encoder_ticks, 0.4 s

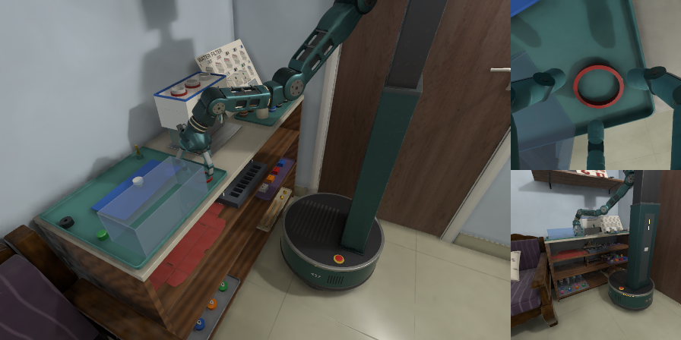R joints -57 41 57 -13 -60 -159, 416 475 823, 0 0 -100, -78 -63 0, 67, tips 0 -42 152, 36 21 152, -36 21 152. Torso joints 655. Base. Camera -75 1032 1362, 36 -71 -61, -90 -44 -2
1401,2512,2696,1897,1368,237,67,0,-42,152,36,21,152,-36,21,152,655,0,0,2048

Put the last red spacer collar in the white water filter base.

1388,2502,2702,1887,1369,253,67,0,-42,152,37,21,152,-36,21,152,655,0,0,2048
